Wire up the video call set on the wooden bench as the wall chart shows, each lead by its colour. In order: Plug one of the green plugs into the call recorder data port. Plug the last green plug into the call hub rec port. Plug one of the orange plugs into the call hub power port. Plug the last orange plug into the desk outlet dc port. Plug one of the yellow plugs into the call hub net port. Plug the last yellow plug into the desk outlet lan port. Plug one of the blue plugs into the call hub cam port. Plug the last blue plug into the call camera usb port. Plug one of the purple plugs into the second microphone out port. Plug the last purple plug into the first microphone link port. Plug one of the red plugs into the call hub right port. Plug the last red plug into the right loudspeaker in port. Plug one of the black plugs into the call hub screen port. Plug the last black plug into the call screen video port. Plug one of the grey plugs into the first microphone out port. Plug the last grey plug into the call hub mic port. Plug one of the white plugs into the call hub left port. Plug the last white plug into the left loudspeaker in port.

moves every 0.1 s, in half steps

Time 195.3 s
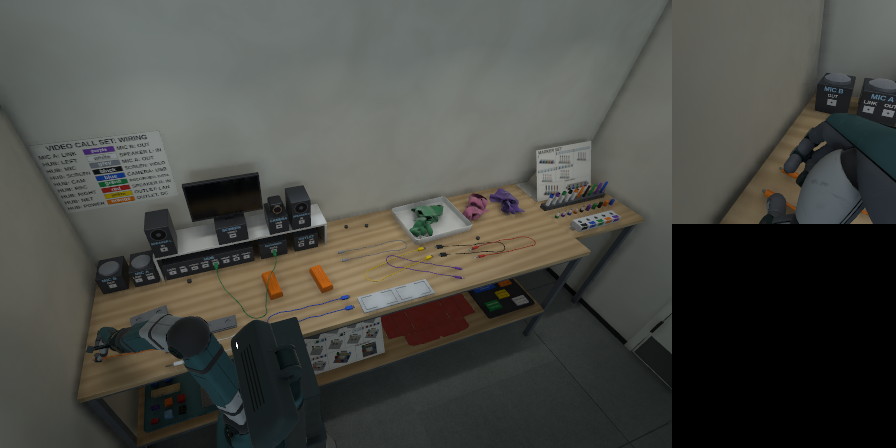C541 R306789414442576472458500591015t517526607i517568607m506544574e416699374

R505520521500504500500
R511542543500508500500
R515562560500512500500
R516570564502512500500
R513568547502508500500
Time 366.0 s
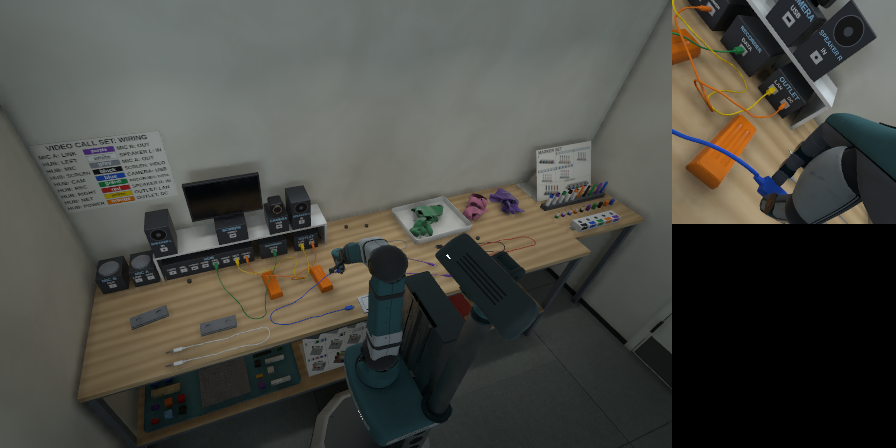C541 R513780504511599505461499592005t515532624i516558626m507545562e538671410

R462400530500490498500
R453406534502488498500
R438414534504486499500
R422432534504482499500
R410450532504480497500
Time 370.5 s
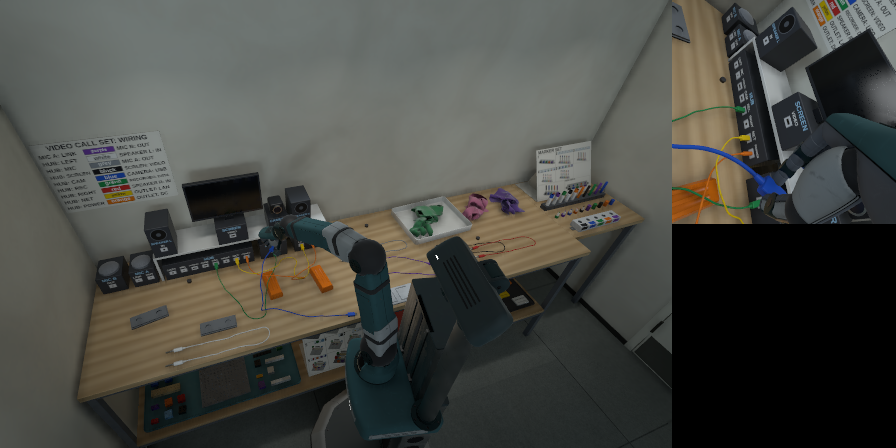C541 R446750504507597524414494551005t516532624i516559626m507545562e526673418

R471500468500490500500 B500500483
R473500468500492500500 B500500485
R475500471498494502500 B500500486
R478500475498494502500 B500500489
R481500479500494500500 B500500492
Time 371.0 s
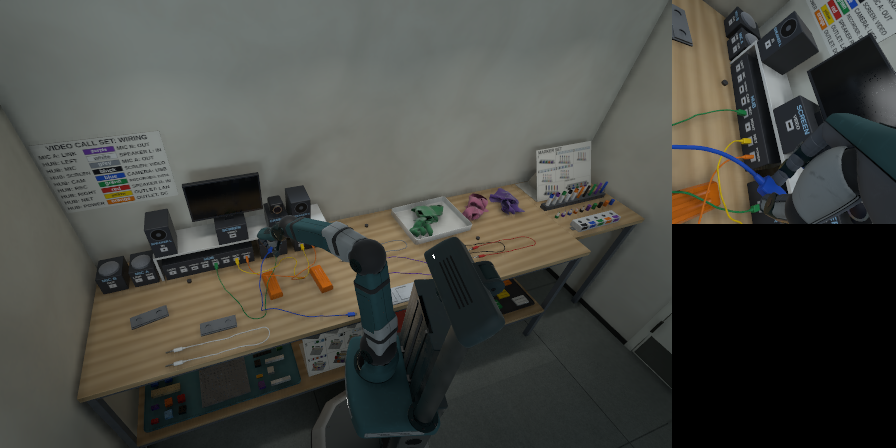C541 R445750503506597524414493550005t516532624i516559626m507545562e526673418

R485500482500494500500 B500500495
R488500486 B500500497
R490500489498498500500
R493500491498498500500
R493500493500498500500
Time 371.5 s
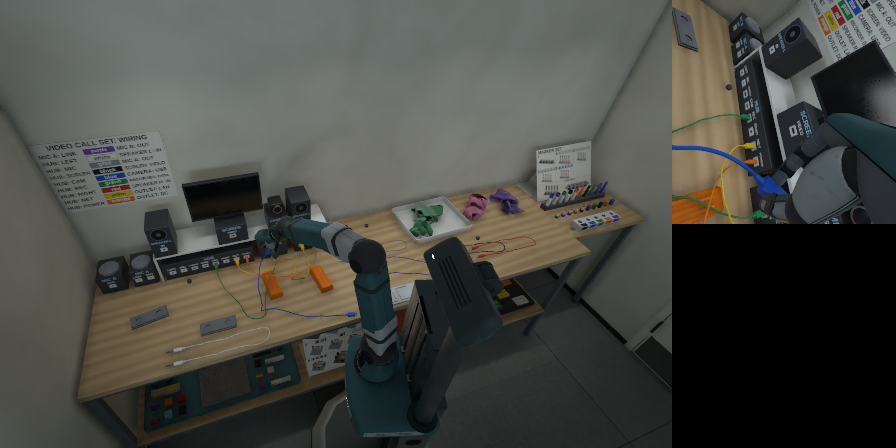C541 R443750501506597524413494548005t516532624i516559626m507545562e526673418

R495500495
hold
hold
R498500500498500498500
R486506498492494487500
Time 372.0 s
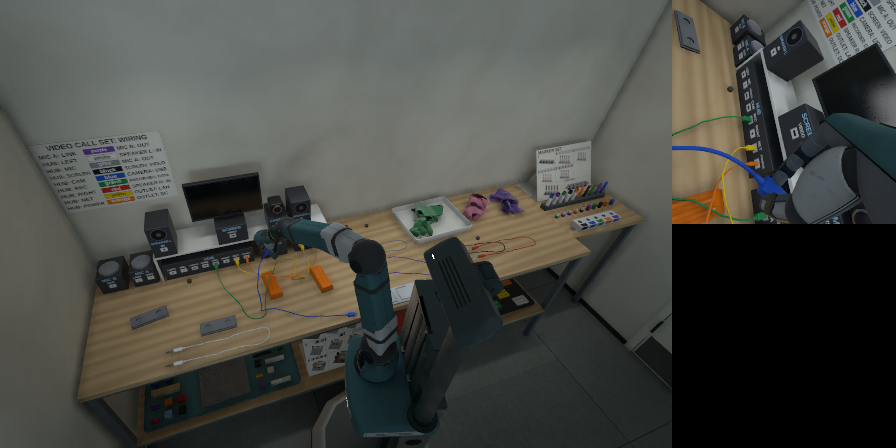C541 R442750500506597524412494547005t516532624i516559626m507545562e525673418

R471514496484488476500
R459520496477484467500
R457522496475484465500
R457522494475484465500
R457522494475482465500
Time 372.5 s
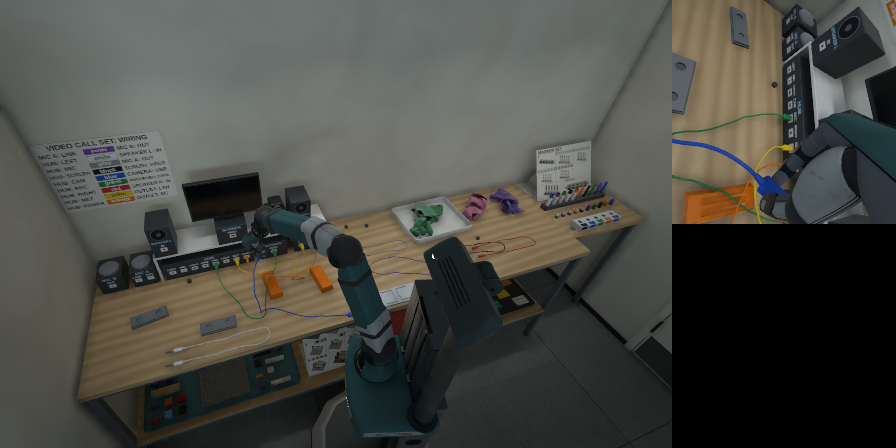C541 R434755498531595508410527533005t516532624i516559626m507545562e509681430

R455522495474482463500
R457524494475482465500
R461522494475484469500
R467518493480486473500
R481512495487492484500
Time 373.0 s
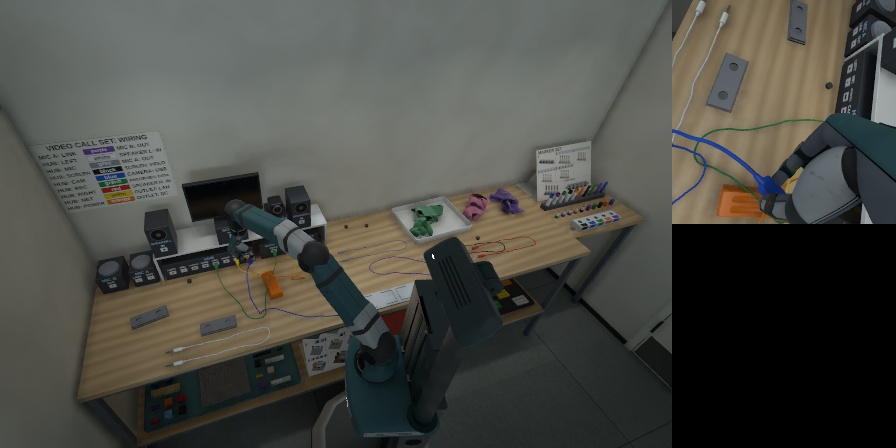C541 R424760496558582495419558510005t516532624i516559626m507545562e487703445

Rt503515495i503484493
hold
R502498500500500500500
hold
hold
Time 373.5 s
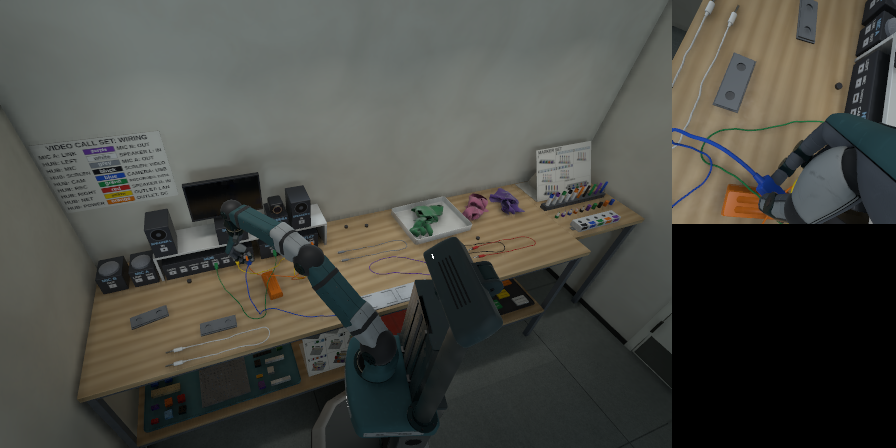C541 R423761496560580494421560508005t517532624i518558625m507545562e485706446

R500498500
hold
R498500498 B500500499
hold
B500500497
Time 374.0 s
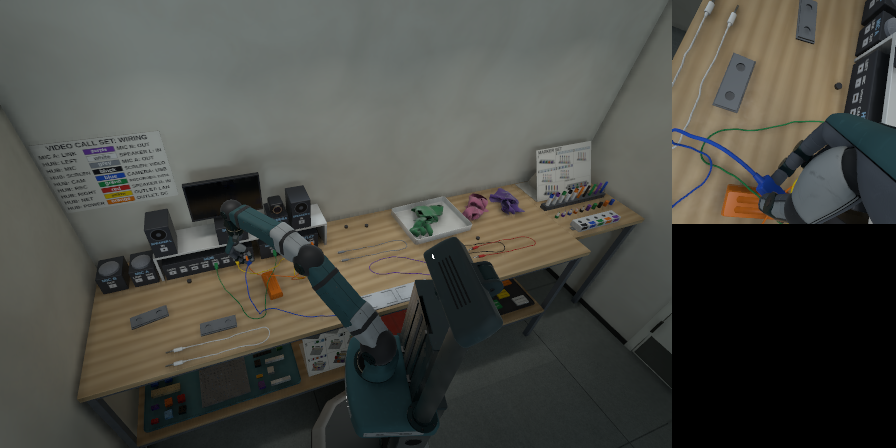C541 R423761496560580494421560508005t517532624i518558625m507545562e485706446

R500500498 B500500496
R497500496500498500500 B500500495
R495500493 B500500495
R495500491500498500500 B500500494
R495500491500498500500 B500500492
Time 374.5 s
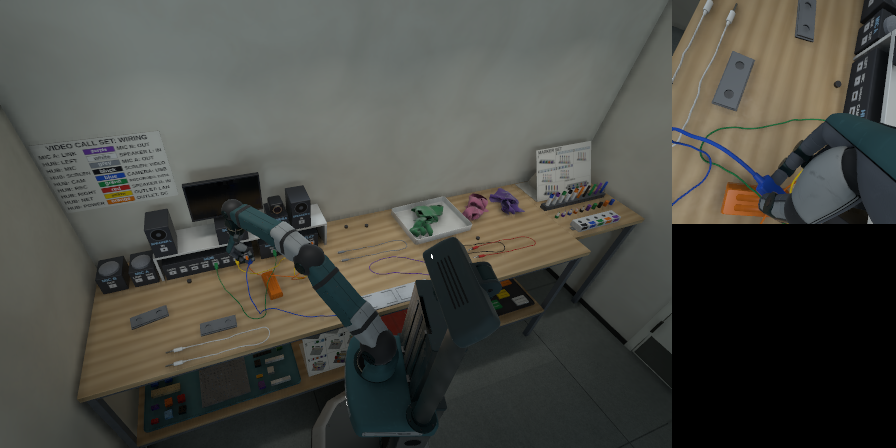C541 R424761497560580494421560509005t517532624i518558625m507545562e486706446

R492498489500498500500 B500500491
R490500487500498500500 B500500491
R490500485500496500500 B500500490
R489500483500496500500 B500500489
R487498482500496500500 B500500488
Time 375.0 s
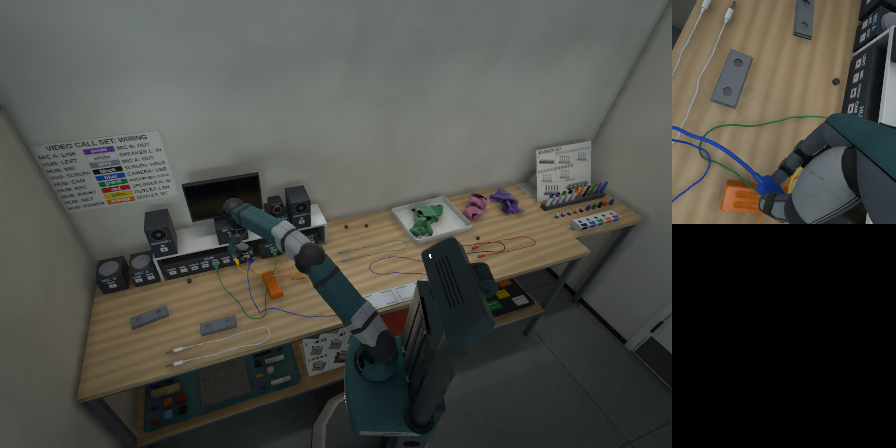C541 R425761498560580493421560509005t517532624i518558625m507545562e486706447

R485500478500496500500 B500500487
R485500478500496500500 B500500486
R485500478500496500500 B500500486
R482500474500494500500 B500500485
R482500472500494500500 B500500484
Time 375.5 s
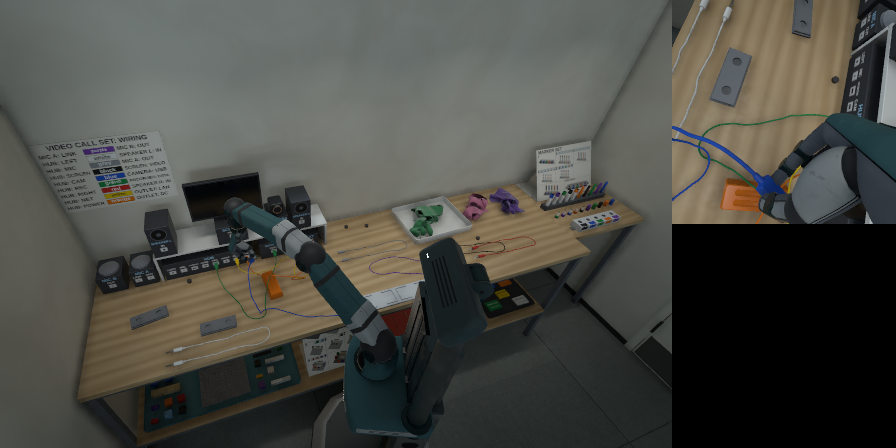C541 R425761499560580493421560510005t517532624i518558625m507545562e487705448

R482500472500494500500 B500500483
R479500471500494500500 B500500483
R477500469500494500500 B500500482
R477500467500494500500 B500500481
R477500467500492500500 B500500480
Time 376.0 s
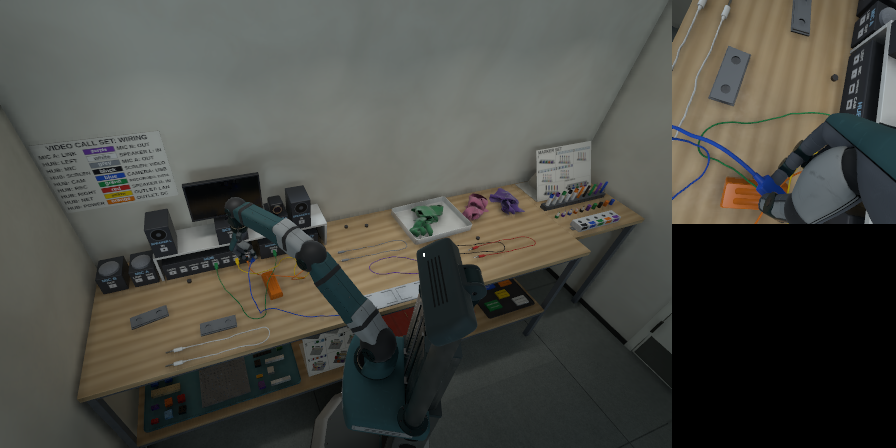C541 R426761500560580492421560510005t517532624i518558625m507545562e487704448

R477498467500492500500 B500500480
R475498465500492500500 B500500479
R472500464500492500500 B500500478
R472500462500492500500 B500500478
R472500460500492500500 B500500478
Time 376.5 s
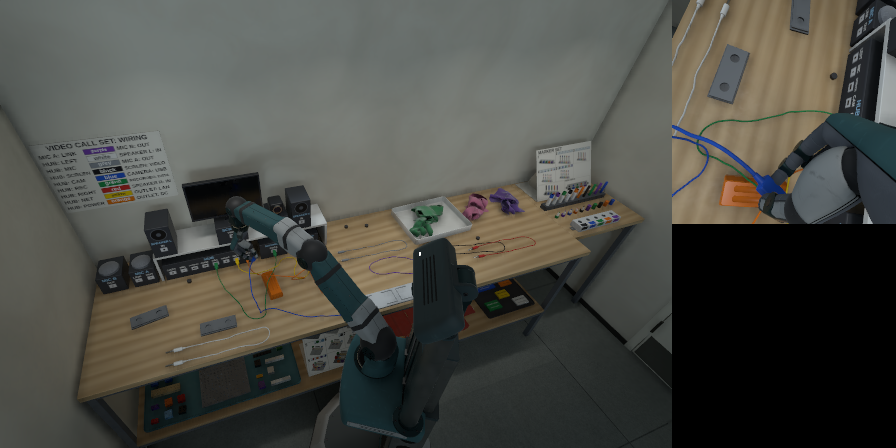C541 R426761501560580492421560511005t517532624i518558625m507545562e488704449

R471500458500492500500 B500500477
R471500458500492500500 B500500476
R469500458500492500500 B500500476
R469500458500490500500 B500500476
R469500456500490500500 B500500476
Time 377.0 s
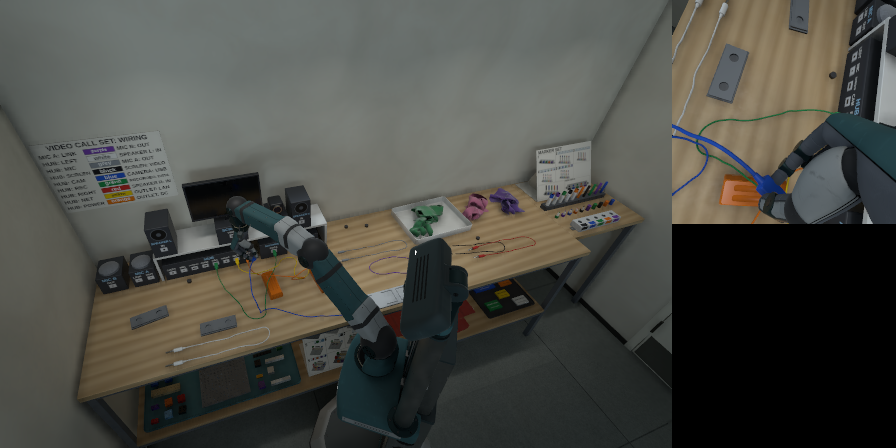C541 R427761501560580492421560511005t517532624i518558625m507545562e488703450

R469500454500490500500 B500500475
R469500454500492500500 B500500475
R467500454500492500500 B500500474
R467500454500490500500 B500500474
R467500454500490500500 B500500474
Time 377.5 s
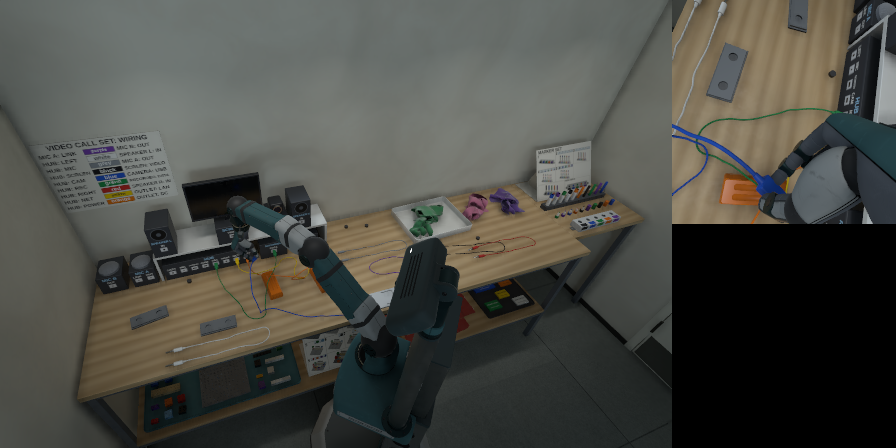C541 R427761501559580492421560511005t517532624i518558625m507545562e489702451

R466500453500490500500 B500500475
R464498453500490500500 B500500474
R464498453500490500500 B500500474
R466500453500490500500 B500500474
R466500453500490500500 B500500474
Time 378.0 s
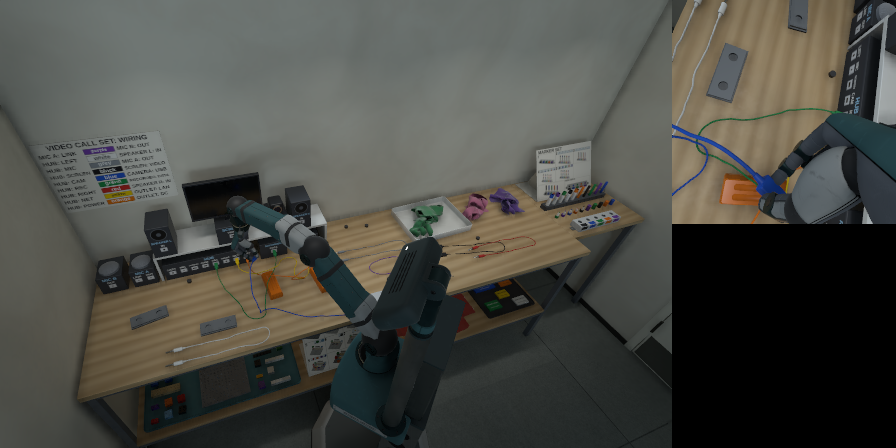C541 R427761501559580491421560511005t517532624i518558625m507545562e490702451

R466500453500490500500 B500500474
R464500453500490500500 B500500474
R464500453500490500500 B500500475
R466500453500490500500 B500500475
R466500453500490500500 B500500475
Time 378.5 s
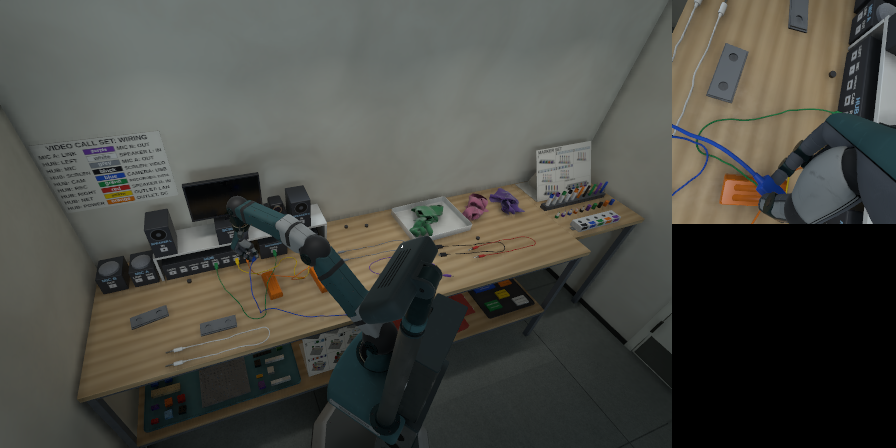C541 R427761501560580491421560511005t517532624i518558625m507545562e490702452

R466498453500490500500 B500500475
R467500454500490500500 B500500475
R467500454500490500500 B500500476
R469500456500490500500 B500500476
R469500456500490500500 B500500477
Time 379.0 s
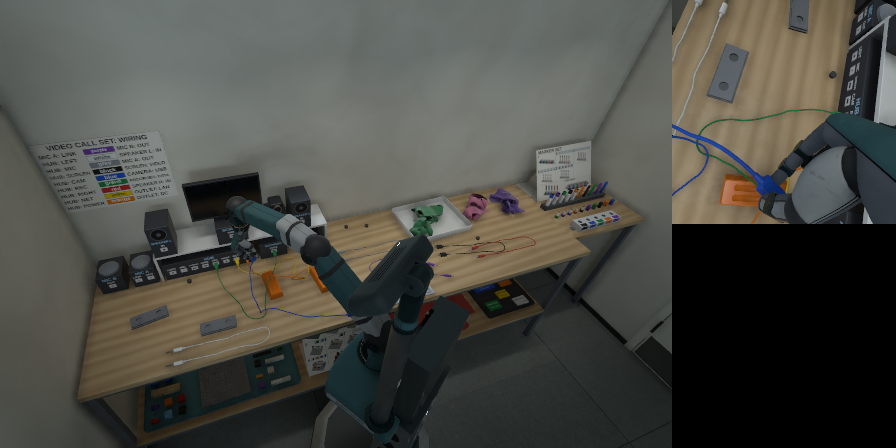C541 R427761501560580492421560511005t517532624i518558625m507545562e490702453

R469500456500490500500 B500500477
R469500456500490500500t503516495i501485494 B500500477
R469500458500492500500 B500500477
R469498458500492500500 B500500478
R469500458500492500500 B500500479
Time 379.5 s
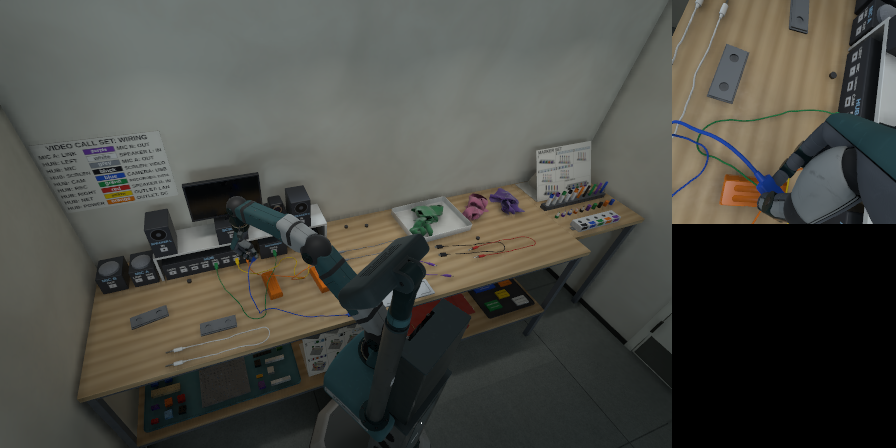C541 R427761501560580492421560511005t518532624i516558625m507545562e491702453

R469500458500490500500 B500500480
R472500460500492500500 B500500481
R474500463500492500500t500516495i502485495 B500500481
R474500463500492500500 B500500481
R476500465500492500500 B500500482
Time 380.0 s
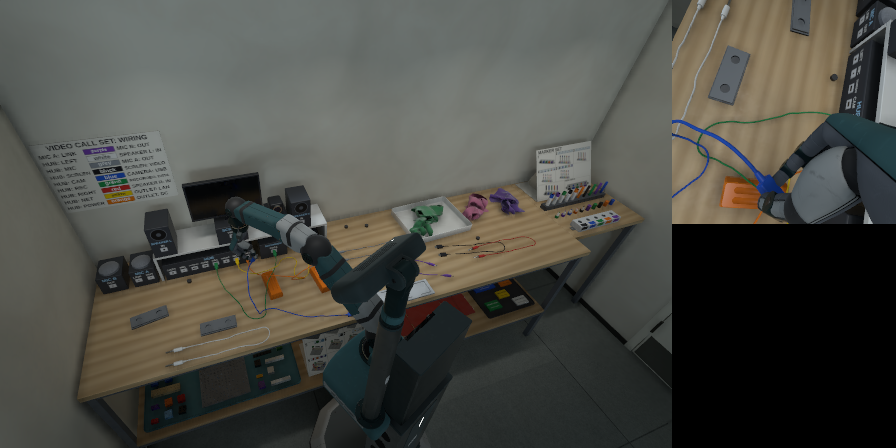C541 R426761500560580492421560510005t518532624i516558625m507545562e491702453

R476500465500494500500 B500500483
R477500467500494500500 B500500484
R477500469500492500500 B500500485
R479500471500492500500 B500500485
R479500471500494500500 B500500486
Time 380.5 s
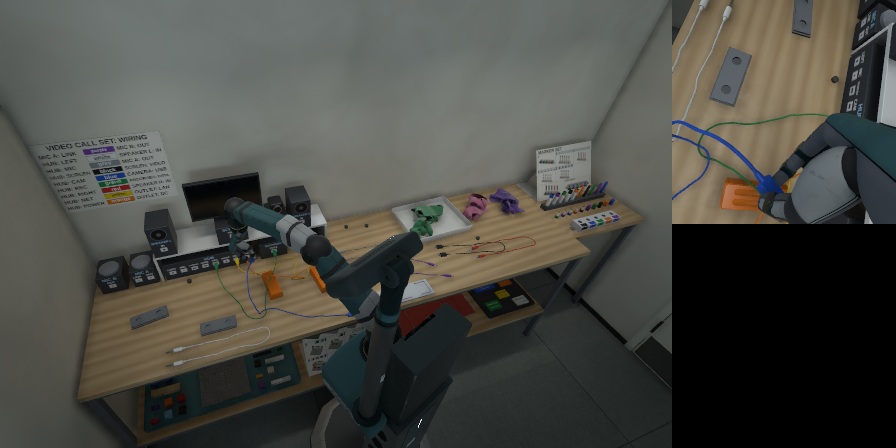C541 R425761499560580493421560510005t518532624i516558625m507545562e491702453

R482500472500496500500t500515495 B500500487
R482500474500496500500 B500500488
R482498476500494500500 B500500489
R485500478500494500500 B500500490
R487500478500496500500 B500500491
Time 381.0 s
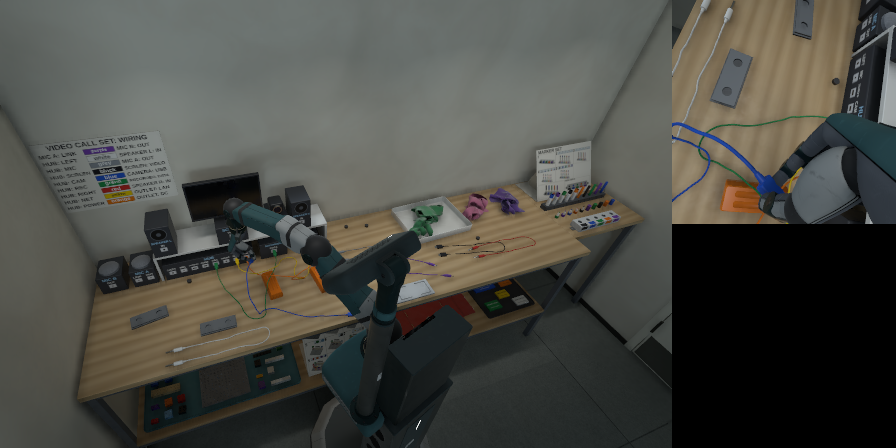C541 R425761498560580493421560509005t517532624i516559626m507545562e491703453

R487500480500496500500 B500500491
R487500482 B500500492
R490500485500496500500t499515495i503484494 B500500493
R490498485 B500500495
R490498487500498500500 B500500496
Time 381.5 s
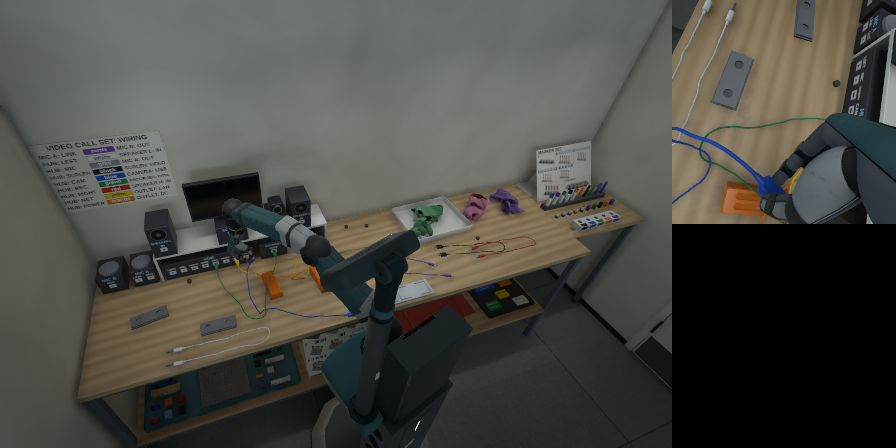C541 R424761497560580494420560509005t515532624i516559626m507545562e491703453

R492500489500498500500 B500500497
R495500493 B500500497
R497500494500498500500
R497500494
R497500494
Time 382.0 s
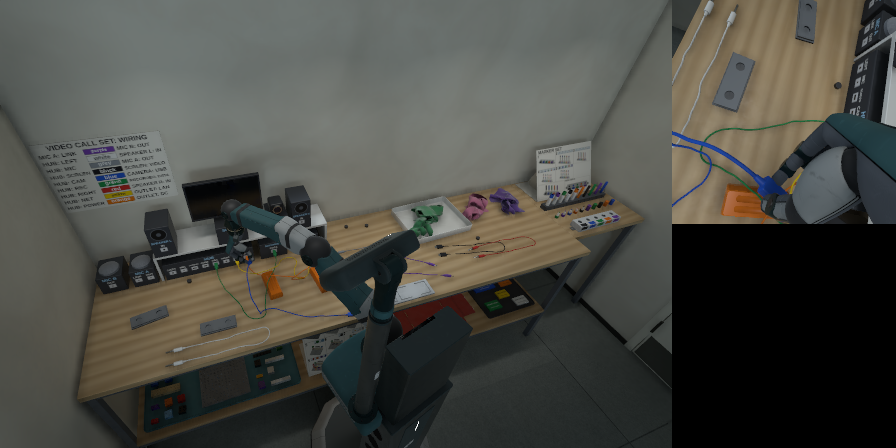C541 R423761496560580494420560508005t515532624i516559626m507545562e490703452

R497500494
hold
hold
Rt502515496
hold
hold
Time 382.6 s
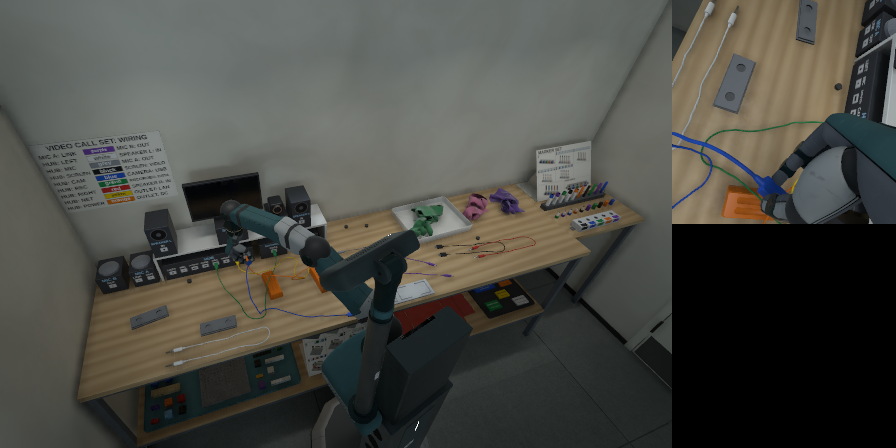C541 R423761495560580494420560508005t515532624i516559626m507545562e490703452

R481510497508492511500
R461520494516484524500
R442520489523478533500
R426516489526474537500t503515495
R418512490526474537500
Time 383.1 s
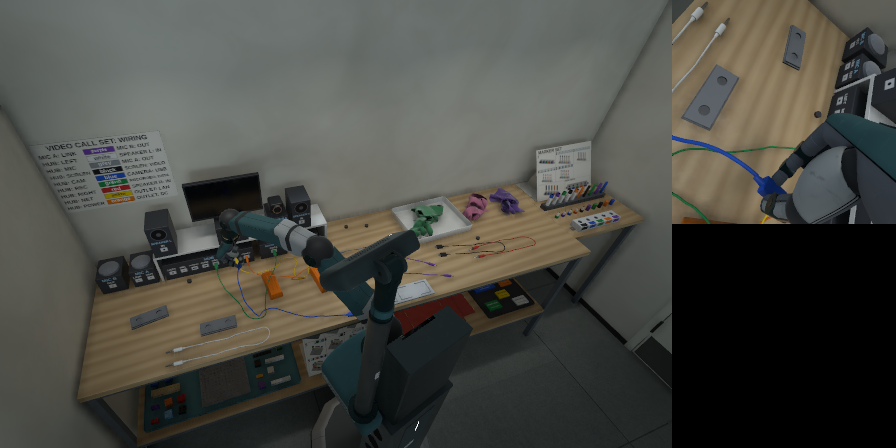C541 R411765494541590514409541503005t515532624i516559626m507545562e492698447

R420510490525476535500
R417514488525476535500
R415524489525478535500
R415548489525480533500
R424568491523482529500
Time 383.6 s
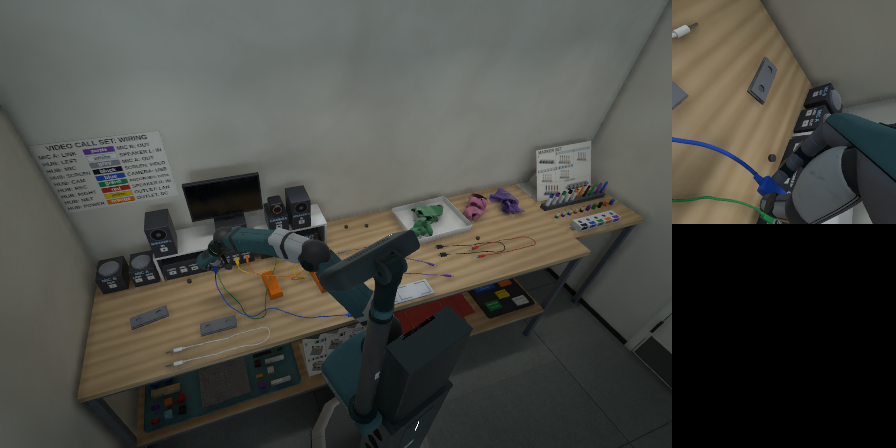C541 R390770493512592537402516490005t515532624i516559626m507545562e489699443

R442574493517486522500
R459576494513492516500
R469586497508494513500
R471598498507496509500
R478606501505496507500
